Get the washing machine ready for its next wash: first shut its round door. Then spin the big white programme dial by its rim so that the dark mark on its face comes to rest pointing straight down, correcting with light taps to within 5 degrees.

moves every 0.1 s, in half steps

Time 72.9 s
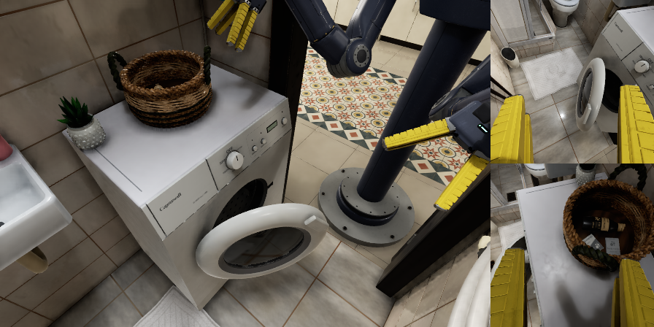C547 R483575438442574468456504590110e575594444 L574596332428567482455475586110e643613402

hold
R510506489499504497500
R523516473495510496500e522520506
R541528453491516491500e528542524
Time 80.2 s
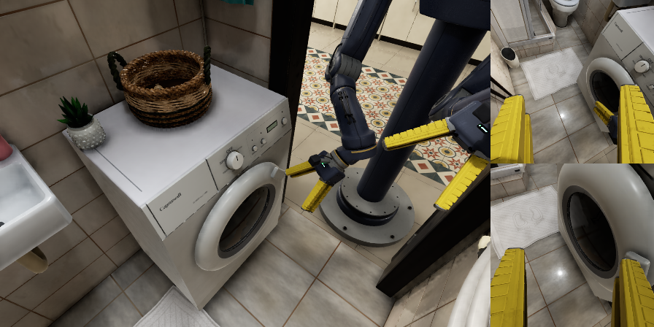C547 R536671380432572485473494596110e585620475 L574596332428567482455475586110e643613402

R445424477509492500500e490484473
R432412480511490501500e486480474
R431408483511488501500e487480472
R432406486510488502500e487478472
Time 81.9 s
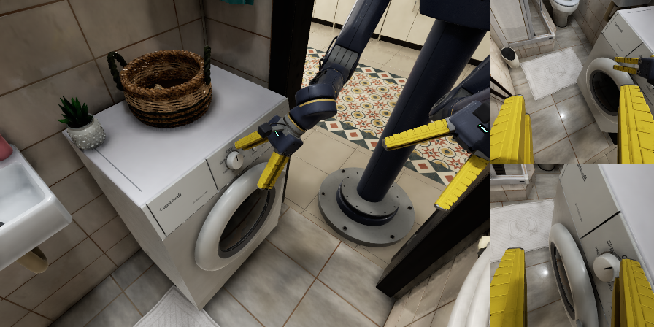C547 R500634373435574484457481588110e574606459 L574596332428567482455475586110e643613403

R462504496
R473512501
R487520505
R497522503
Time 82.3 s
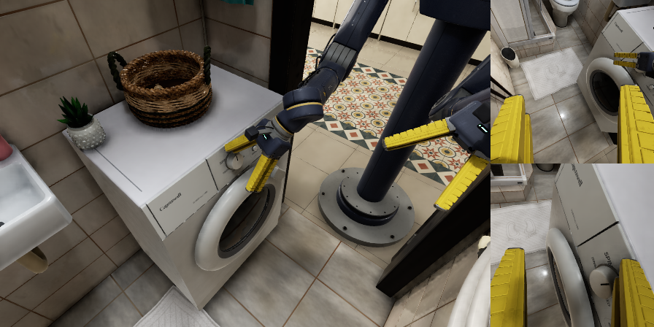C547 R493637373435574484457482588110e572604458 L574596332428567482455475586110e643613403

R503522499
R508516502
R513512510e501514516
R517518515
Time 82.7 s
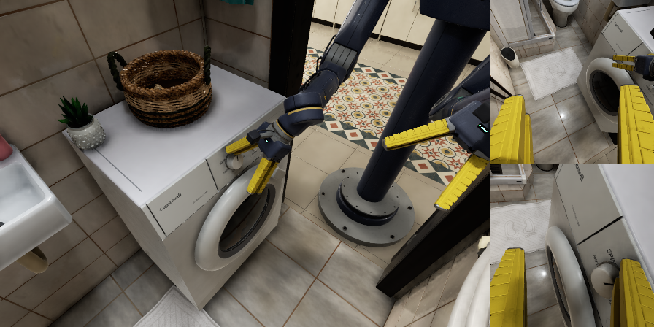C547 R494639374434574484457480588110e573605459 L574596332428567482455475586110e643613403

R519524516
R522528515
R520532514
R519530511496498498500
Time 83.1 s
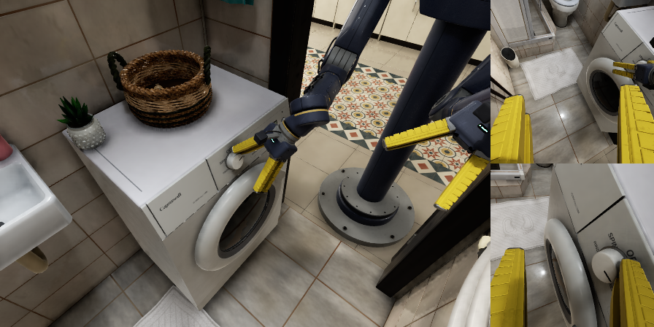C547 R499643377434574485458480588110e576610463 L574596332428567482455475586110e643613402

R517526510
R520528514
R519532511
R515532507
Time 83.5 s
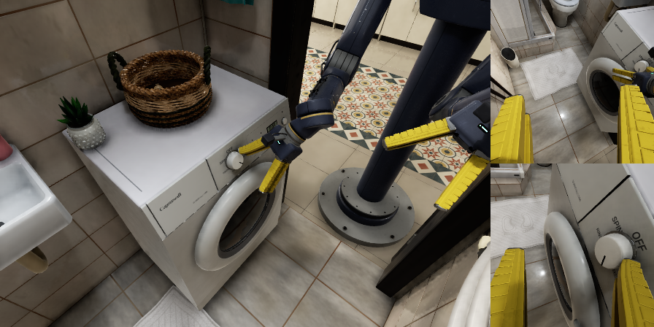C547 R503648380433573485458480588110e580614466 L574596332428567482455475586110e643613402

R508524502
R507512508
R511502514
R510500511
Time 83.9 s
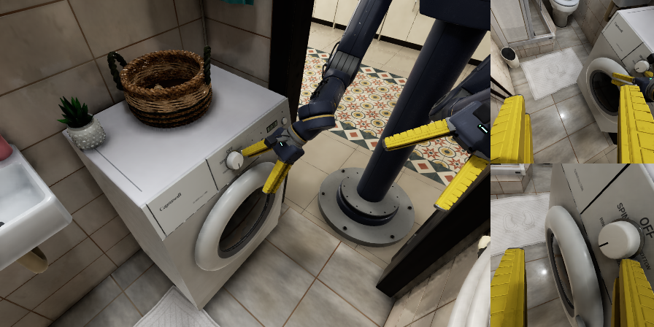C547 R505650382434574484457481588110e582616469 L574596332428567482455475586110e643613402

R505500504
hold
hold
R516490494
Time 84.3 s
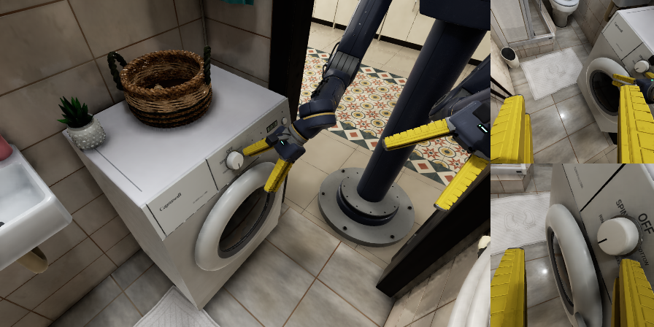C547 R506650383435574483457481588110e582616470 L574596332428567482455475586110e643613403

R533478486e506500496
R549462481
R552448478
R553440476
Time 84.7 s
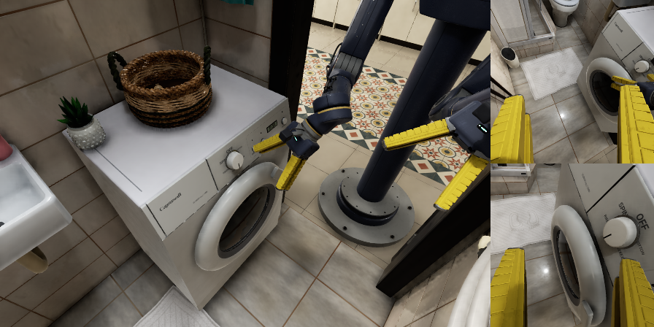C547 R515643379435574483456482588110e585617468 L574596332428567482455475586110e643613402

R548436476
R547434475
R547436475e503484469
R538446480
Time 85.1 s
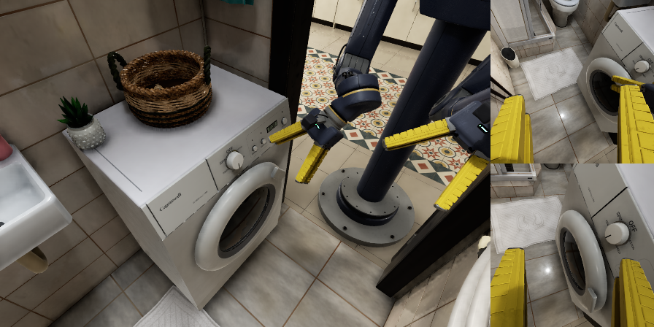C547 R524630374435574483456482588110e587614462 L574596332428567482455475586110e643613402

R527460484
R515478491
R505494498
hold
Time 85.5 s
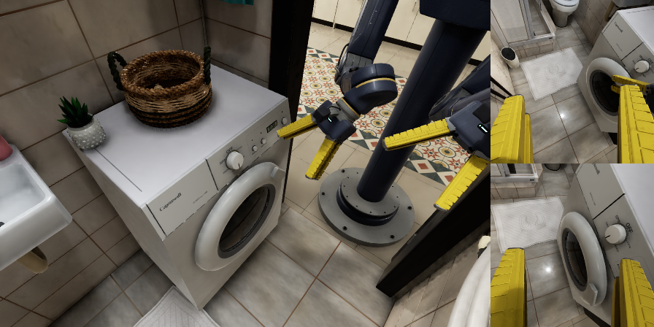C547 R529623372435574483457482588110e588613459 L574596332428567482455475586110e643613402

hold
hold
hold
hold
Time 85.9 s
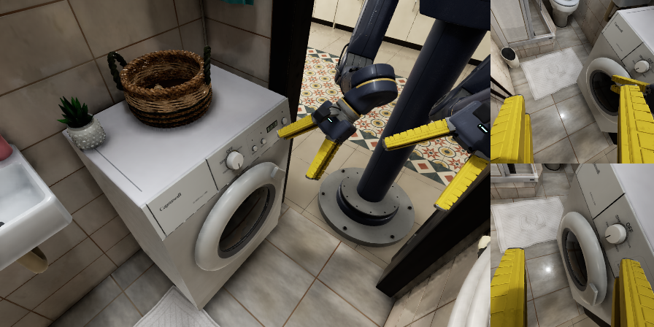C547 R529623372435574483457481588110e588613459 L574596332428567482455475586110e643613402

hold
hold
hold
hold
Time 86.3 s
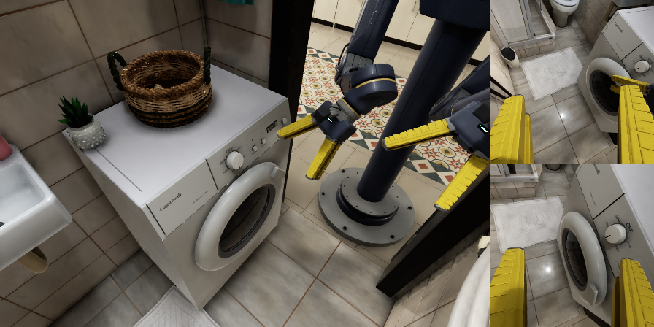C547 R529623372435574483457481588110e588613459 L574596332428567482455475586110e643613402

done
